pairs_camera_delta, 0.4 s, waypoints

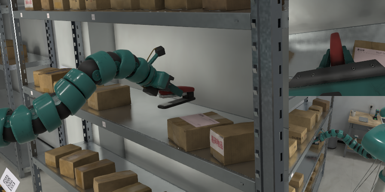R 93 -13 1519, 65 36 66, 68 11 -73, 35. Camera 469, -8 -97 -22

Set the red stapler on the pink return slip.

position x=+36 y=+12 z=-62 rotation rx=+0.1 ry=-3.7 rz=-1.5 grip=-10
